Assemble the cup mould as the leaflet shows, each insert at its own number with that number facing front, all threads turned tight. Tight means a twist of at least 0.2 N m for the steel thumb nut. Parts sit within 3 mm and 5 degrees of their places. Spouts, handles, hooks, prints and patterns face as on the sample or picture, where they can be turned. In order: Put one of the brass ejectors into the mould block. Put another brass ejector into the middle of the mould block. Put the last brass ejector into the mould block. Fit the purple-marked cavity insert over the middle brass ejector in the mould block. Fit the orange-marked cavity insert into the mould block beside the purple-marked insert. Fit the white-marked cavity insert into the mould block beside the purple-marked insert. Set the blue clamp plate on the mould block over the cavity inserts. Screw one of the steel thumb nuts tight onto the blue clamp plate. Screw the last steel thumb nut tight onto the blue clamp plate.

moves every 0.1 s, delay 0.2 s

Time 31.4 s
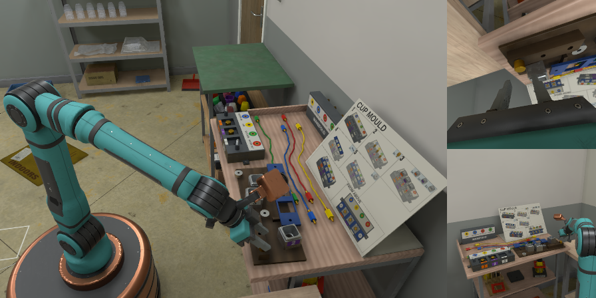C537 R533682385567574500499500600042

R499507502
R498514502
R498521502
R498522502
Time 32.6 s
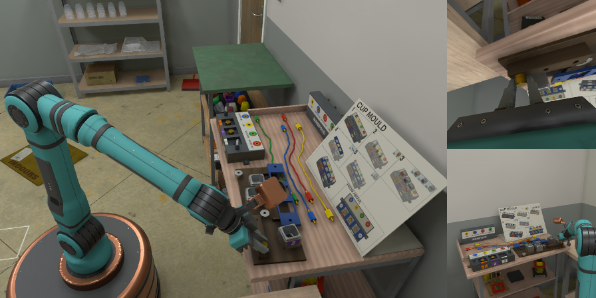C537 R532690386567574500500500600022

R499499501
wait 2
R499491501
R499480501
R499462503
R498448507
R497439519500499499500
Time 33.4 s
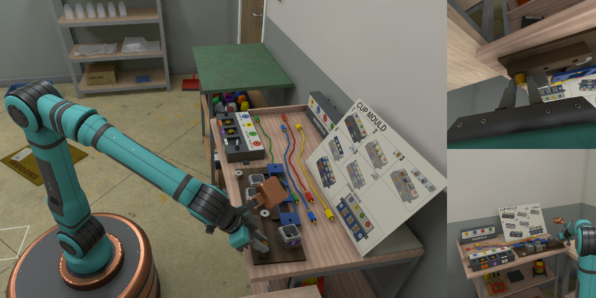C537 R532689386567574500499500600022

R495438533
R493447549500498499500
R491457562500497500500
R489471571500497500500
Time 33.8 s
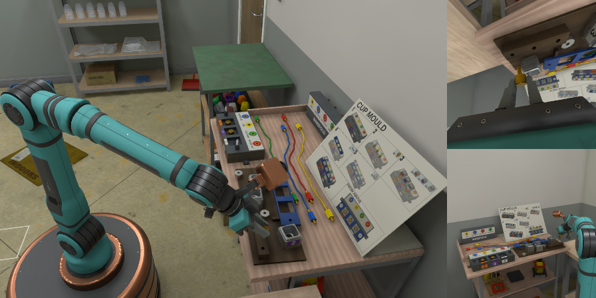C537 R532673390567574501499500600022

R488481576500497500500
R488490578500497500500
R488494579500497500500
R488497579500497500500
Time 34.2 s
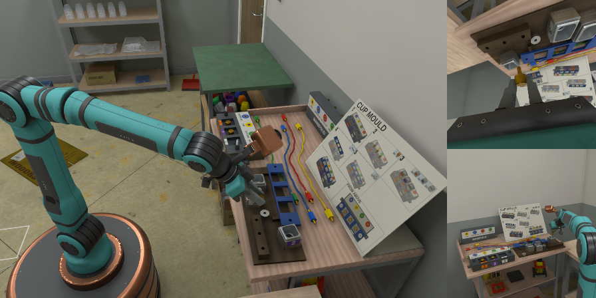C537 R529663409567574502497500600022

R488498579501497500500
R488498579501497500500
R488498579501497500500
R488499579500497500500
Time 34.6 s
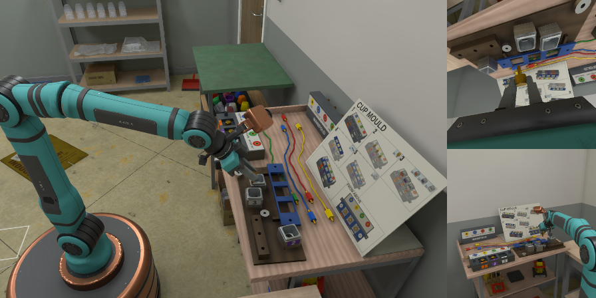C537 R526661432567574503494501600022

R488499579500497500500
R488499579501497500500
R488499579501497500500
R488499579501497500500
